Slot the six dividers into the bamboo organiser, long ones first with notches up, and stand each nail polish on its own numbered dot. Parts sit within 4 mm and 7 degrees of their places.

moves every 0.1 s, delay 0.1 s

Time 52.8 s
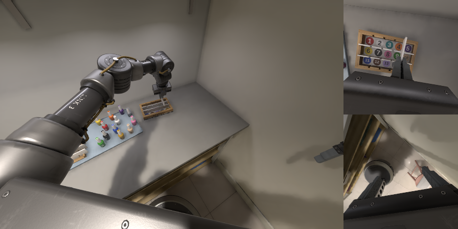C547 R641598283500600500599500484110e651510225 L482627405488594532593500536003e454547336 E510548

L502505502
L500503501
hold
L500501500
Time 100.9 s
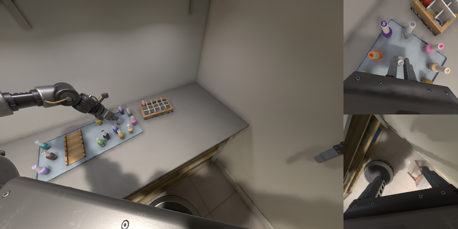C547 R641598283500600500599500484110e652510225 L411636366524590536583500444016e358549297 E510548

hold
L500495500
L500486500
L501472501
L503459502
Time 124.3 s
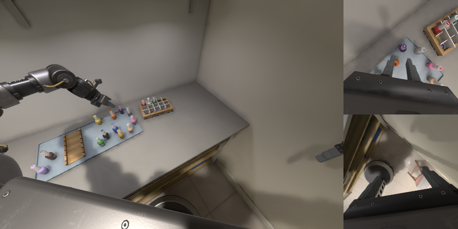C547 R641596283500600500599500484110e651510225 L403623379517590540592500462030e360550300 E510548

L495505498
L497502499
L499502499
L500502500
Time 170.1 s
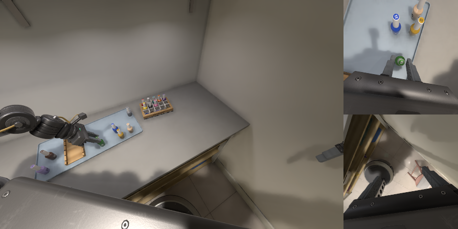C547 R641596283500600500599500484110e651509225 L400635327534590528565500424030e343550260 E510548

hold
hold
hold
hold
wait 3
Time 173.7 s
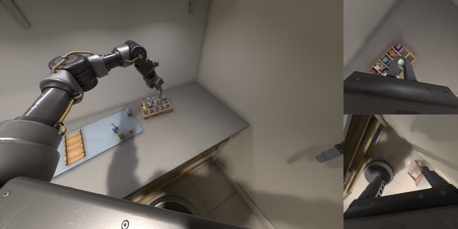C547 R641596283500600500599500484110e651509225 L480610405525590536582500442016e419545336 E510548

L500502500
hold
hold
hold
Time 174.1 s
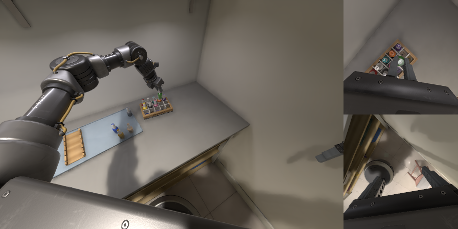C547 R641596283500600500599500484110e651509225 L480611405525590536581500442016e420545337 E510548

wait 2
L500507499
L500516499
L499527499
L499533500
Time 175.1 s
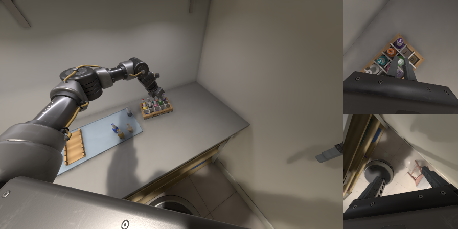C547 R641596283500600500599500484110e651509225 L480629404525590536581500442016e420555336 E510548

L500512500
L500507499
L500502500
hold
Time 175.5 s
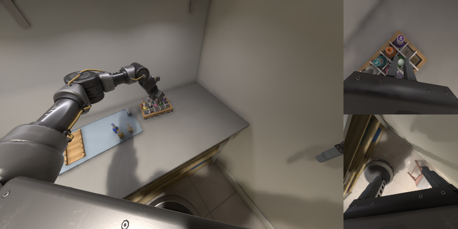C547 R641596283500600500599500484110e651509225 L480633404525590536582500442016e420558336 E510548

hold
hold
L500501500500500500510
L500501500500500500509
hold
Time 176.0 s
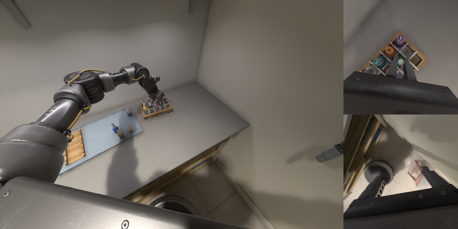C547 R641596283500600500599500484110e651509225 L480633404525590536581500442024e420559336 E510548

L500500500
L500495500
L499487500
L497476497500501500500
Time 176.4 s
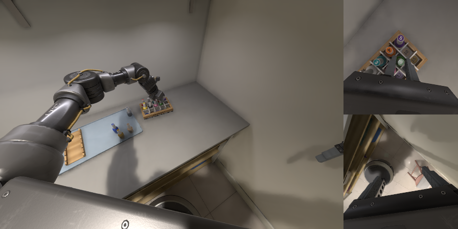C547 R641596283500600500599500484110e651509225 L480632404525590536581500442025e420558336 E510548

L494466492
L486466482500503500506
L475475469499506500500
L466489460499508500500
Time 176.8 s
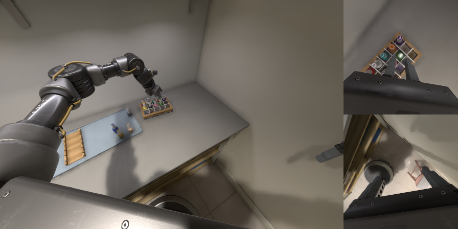C547 R641596283500600500599500484110e651509225 L476620399526590536580501439025e414552335 E510548

L463500456499510500500
L463508454499510500500
L463510454499510500500
L464511454500510500500e452504470
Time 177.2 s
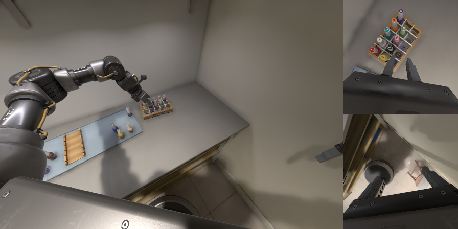C547 R641596283500600500599500484110e651509225 L461620381531590531571501430031e393552327 E510548

L463511454500511500500e453504466
L463511454499510499500e456502464
L464510455499510499500e458503461
L468509460499508500500
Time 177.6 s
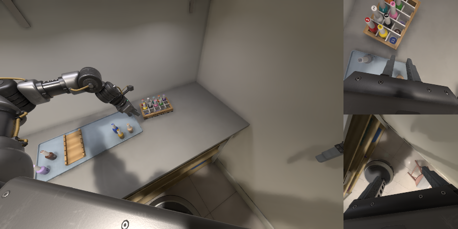C547 R641596283500600500599500484110e651509225 L446624362535590527560500420031e373553313 E510548

L476507469499506500500
L484505480499504500500
L492503490
L497502496500501500500
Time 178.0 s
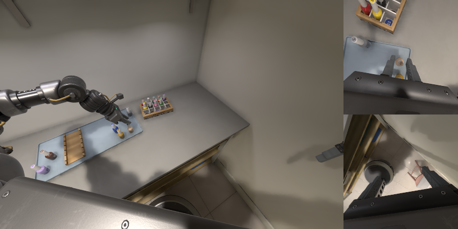C547 R641596283500600500599500484110e651509225 L437626351537590524554500416031e362554301 E510548

hold
L499501500
L499501500
hold
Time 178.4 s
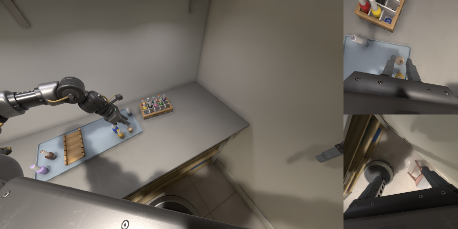C547 R641596283500600500599500484110e651509225 L436627350537590524553500415031e361554300 E510548

L500501500
hold
hold
hold
L500505499
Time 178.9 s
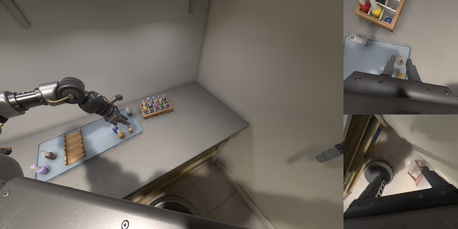C547 R641596283500600500599500484110e651509225 L436627350537590524553500415031e361554300 E510548

L501511498
L501516498
L500517499
L500513500
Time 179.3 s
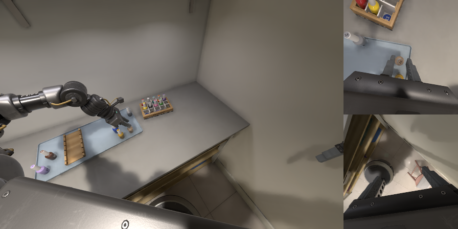C547 R641596283500600500599500484110e651509225 L437632350537590524553500415031e361556300 E510548

L500508500
hold
hold
hold
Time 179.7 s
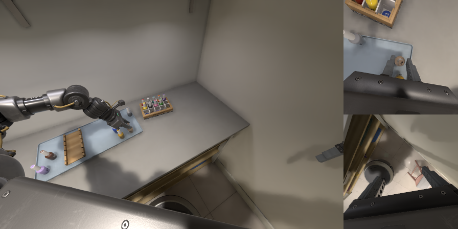C547 R641596283500600500599500484110e651509225 L437635350537590524553500415031e361558300 E510548

L500500500500500500470
hold
hold
hold
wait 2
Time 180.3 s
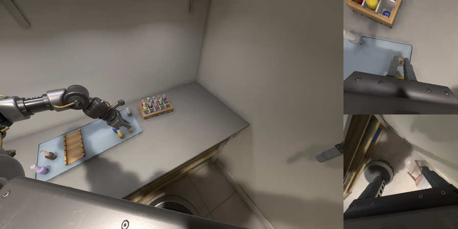C547 R641596283500600500599500484110e651509225 L437635350537590524553500415016e361558300 E510548

L500495500
L500488500
L500475500
L501462501
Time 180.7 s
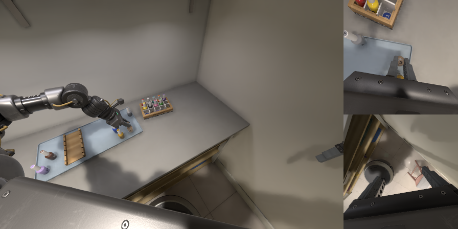C547 R641596283500600500599500484110e651509225 L437632350537590524553500415015e361557300 E510548

L507455507500499500500
Re500500501 L515456516500497500500e514478518
L524464526499495501500
L531474534499494500500
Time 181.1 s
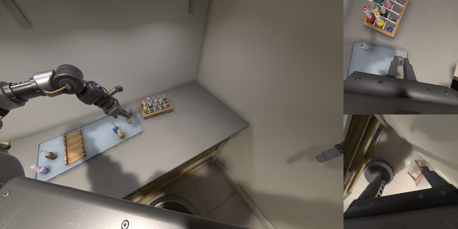C547 R641596283501600500599499484110e651509225 L441614354537590525556500417016e363550303 E510548

L535485538500493500500
L535491540501492500500
L535494540501491500500
L536495540501491500500
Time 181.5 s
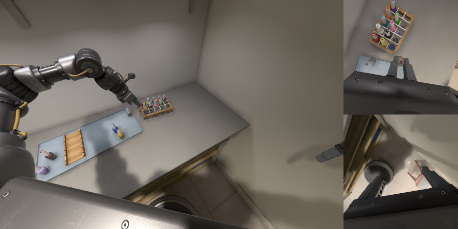C547 R641596283500600500599500484110e651509225 L455608370534590528564500423016e378546317 E510548

L536495540501491500500
L536495540501491500500
L536496540501491500500
L536497541501491500500
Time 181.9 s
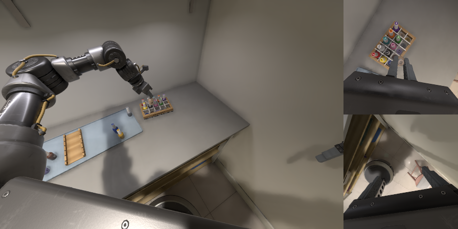C547 R641596283500600500599500484110e651509225 L468606385530590531572500431016e396544329 E510548

L535500540500492500500
L534505538500493500500
L529508532501494500500
L521510524501495500500
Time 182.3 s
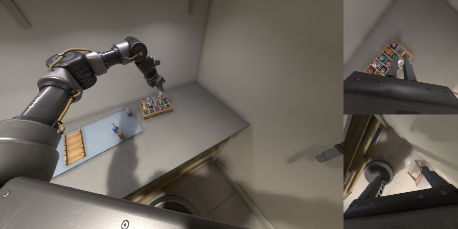C547 R641596283500600500599500484110e651509225 L484607403527590534580499440016e419543336 E510548

L511509515501497500500
L505506508
L501503503501499500500
L500503500
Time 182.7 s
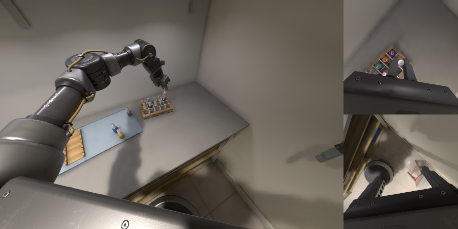C547 R641596283500600500599500484110e651509225 L489610408525590536582499443016e431544338 E510548

hold
L500501500
hold
hold
hold
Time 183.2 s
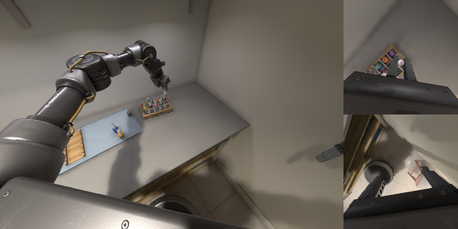C547 R641596283500600500599500484110e651509225 L489611408525590536583500444016e431545338 E510548

L499507500
L499516500
L500527500
L500533500
L500534499
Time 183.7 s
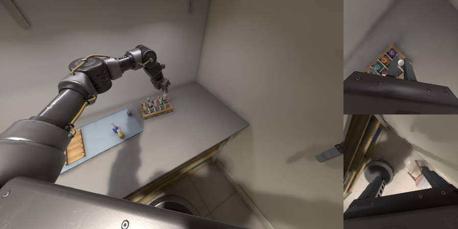C547 R641596283500600500599500484110e651510225 L489617409525590536583500444016e431549338 E510548

L500529500
L500524500
L500519500
L499513499
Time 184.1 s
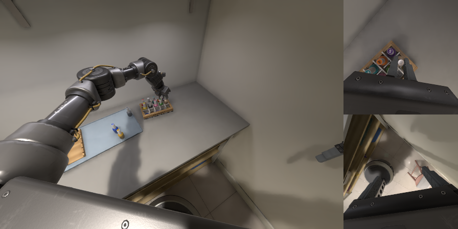C547 R641596283500600500599500484110e651509225 L489630408525590536583500444016e432556338 E510548

L500507500
hold
L500501500
hold
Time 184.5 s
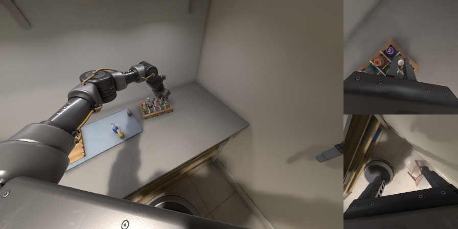C547 R641596283500600500599500484110e651510225 L489633409525590536583500444016e433558338 E510548

hold
L500501500500500500510
L500501500500500500509
hold
hold
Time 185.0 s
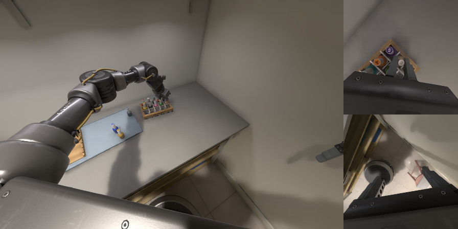C547 R641596283500600500599500484110e651510225 L489633408525590536583500444024e433558338 E510548

hold
hold
L499495500
L499487500
L496477497
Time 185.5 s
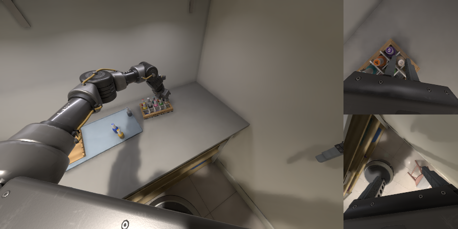C547 R641596283500600500599500484110e651510225 L489633408525590536583500444025e432558338 E510548

L491468492500501500500
L479468484500501500506
L466477474499502500500e450484493
L457490468499503500500
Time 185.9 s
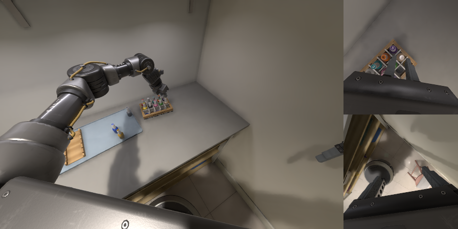C547 R641596283500600500599500484110e651509225 L485621405525590537582500443025e424552337 E510548

L453499465499504500500
L453504464500504500500
L454507464500503500500
L453507463499503500500
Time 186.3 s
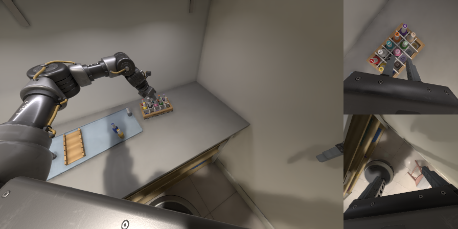C547 R641595283500600500599500484110e651509225 L467619391526590535580500439031e400550331 E510548

L453507464499504500500
L453507464499504500500
L454507464499503500500
L454506464499503500500
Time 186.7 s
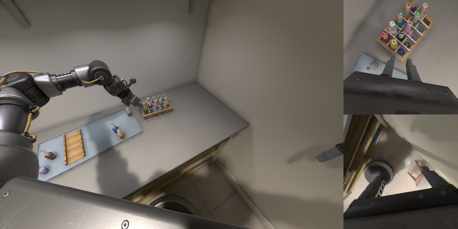C547 R641596283500600500599500484110e651509225 L447621376528590534577501436031e378552318 E510548

L454506464500504500500
L454506465500504500500
L455506465499503500500
L461506469499502500500
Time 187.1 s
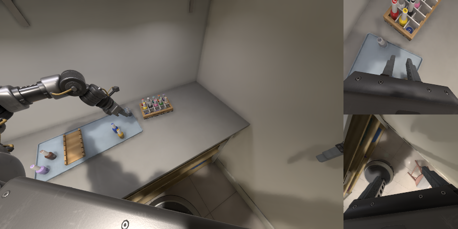C547 R641596283500600500599500484110e651509225 L428624361529590533573501432031e361553300 E510548

L469505476500502500500
L480503485
L489501492
L496501497
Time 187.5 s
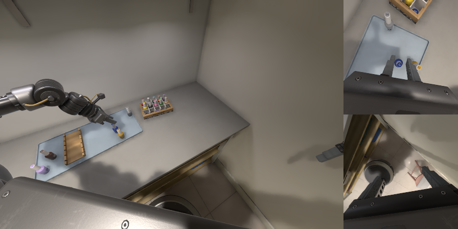C547 R641596283500600500599500484110e651509225 L415626351531590532572500430031e352553286 E510548

L499502499
hold
L500501500
hold
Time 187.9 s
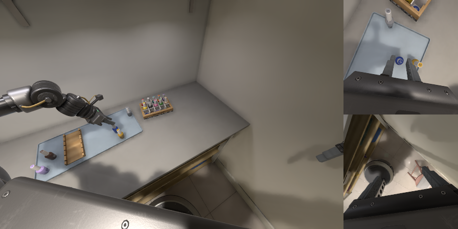C547 R641596283500600500599500484110e651509225 L414626350530590532572500430031e351553285 E510548

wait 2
L500506499
L500512498e500498501
L500516498e501501501
L500516500
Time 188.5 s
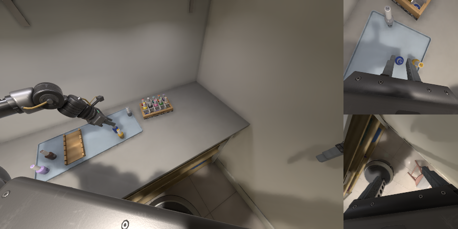C547 R641596283500600500599500484110e651509225 L414629350530590531572500430031e351553285 E510548

L499514500
L499508500
L500503500
hold
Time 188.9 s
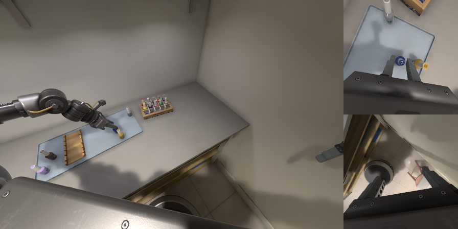C547 R641596283500600500599500484110e651510225 L414635350530590532572500430031e352555285 E510548

hold
L500500500500500500470
hold
hold
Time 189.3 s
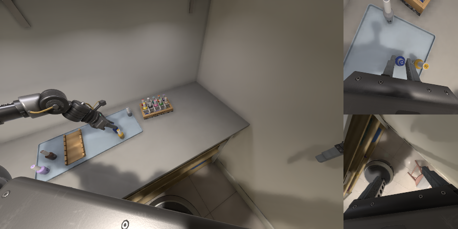C547 R641596283500600500599500484110e651510225 L414635350530590532572500430021e352555285 E510548

hold
L500498499
L500492499
L500483500
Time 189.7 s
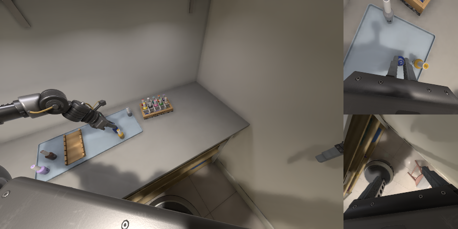C547 R641596283500600500599500484110e651509225 L414635350530590532572500430016e352555285 E510548

L501470501
L503459503
L512456509
L522460517
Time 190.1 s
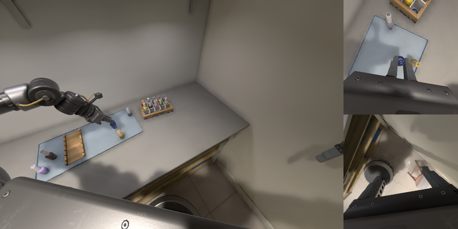C547 R641596283500600500599500484110e651510225 L415621351530590532572501430016e351552285 E510548

L531471526
Re500500500 L537481531e527490542
L541490533
L541494533
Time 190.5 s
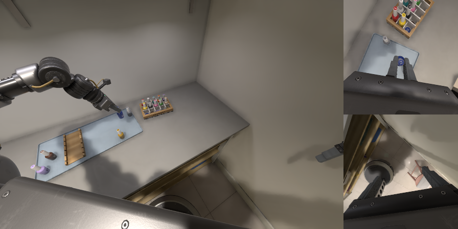C547 R641596283500600500599500484110e651509225 L428610361530590531572500430016e359548298 E510548

L541498532
L540499532
L539500531
L537501530500499500500
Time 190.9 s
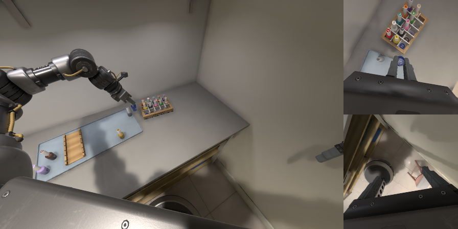C547 R641596283500600500599500484110e651509225 L445609375530590531572500430016e374547314 E510548

L529502523
L520502516
L510501509
L505500504
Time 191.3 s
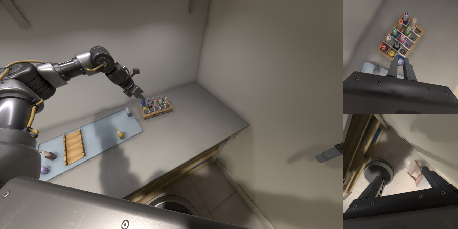C547 R641596283500600500599500484110e651509225 L455610383530590531572500431016e387547324 E510548

L501500501
L501501500
L500501500
L500501500
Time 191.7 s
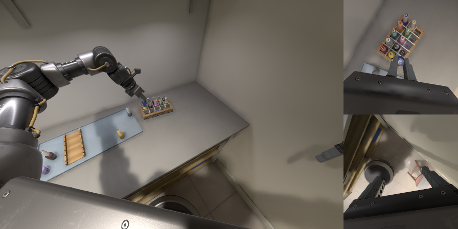C547 R641596283500600500599500484110e651510225 L457611385530590531572500431016e388547325 E510548

hold
hold
hold
L500507500
L500516499
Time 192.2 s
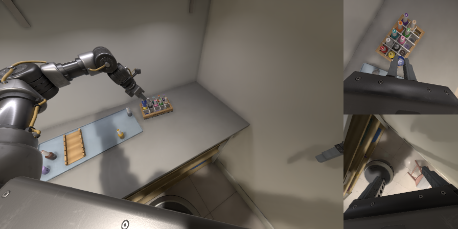C547 R641596283500600500599500484110e651510225 L457611385530590531572500431016e388547325 E510548

L500527499
L500533499
L500533500e501515500
L500529500
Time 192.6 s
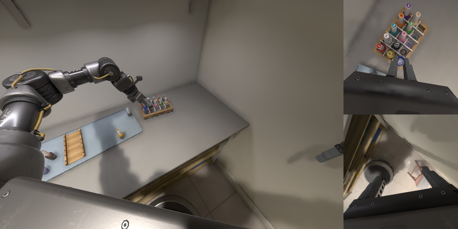C547 R641596283500600500599500484110e651510225 L457623384530590531572500431016e389553325 E510548

L500524500
L500519499
L500512500
L499507500
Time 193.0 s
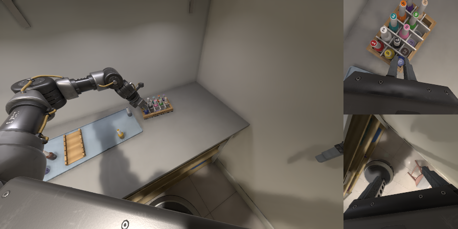C547 R641596283500600500599500484110e651510225 L457632384530590531572500431016e389558325 E510548

hold
L500501499
L500501500500500500500
hold
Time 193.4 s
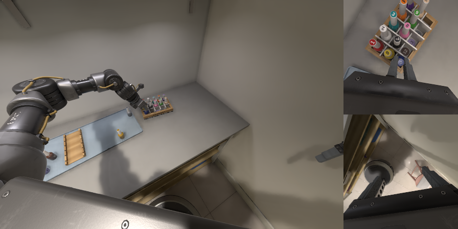C547 R641596283500600500599500484110e651510225 L457633385530590532572500431016e389559325 E510548

L500500500500500500500
hold
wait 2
L500500500500500500510
L500500500500500500508
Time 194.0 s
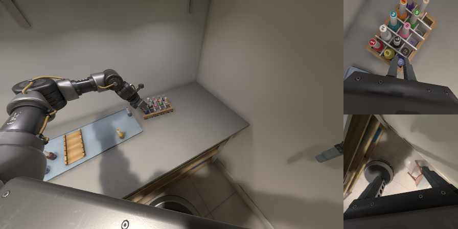C547 R641596283500600500599500484110e651510225 L457633384530590532572500431016e389559325 E510548

hold
hold
hold
L500494500
L499486499
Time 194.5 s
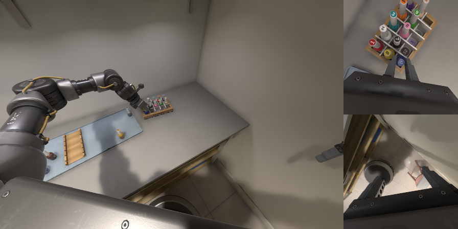C547 R641596283500600500599500484110e651510225 L457633384530590532572500431024e389559325 E510548

L495475497500499500500
L488469492499498500506
L476471484500496500500
L463481476500493500500
